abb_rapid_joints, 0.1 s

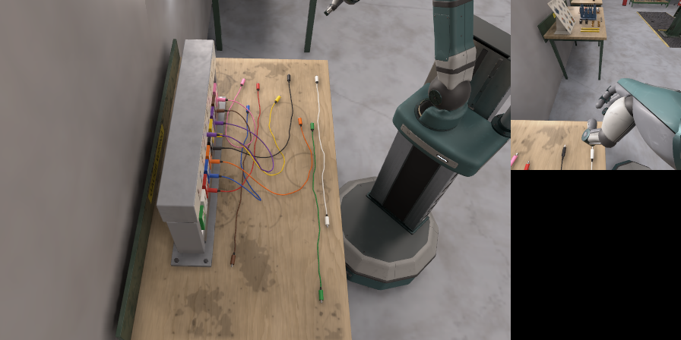R joints 103 21 111 13 65, -38 -570 289, 47 -37 -80, -85 -43 -30, 15, tips 17 26 106, 17 68 108, 6 43 74. Torso joints 703. Base. Camera 1082 281 1340, -36 -40 -84, -74 67 0
MoveAbsJ [103.4,20.6,111.4,12.9,65.5], vmax, fine, tool0;
g_MoveTo 15.1;
Set_thumb [17.0,25.5,106.0];
Set_index [17.3,68.0,107.6];
Set_middle [5.7,43.2,74.0];
Set_torso [703.1];
Set_base [0.0,0.0,0.0];

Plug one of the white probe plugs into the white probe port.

MoveAbsJ [103.0,22.0,112.9,8.9,56.3], vmax, fine, tool0;
g_MoveTo 15.3;
Set_thumb [17.0,25.3,106.0];
Set_middle [5.7,43.3,74.2];
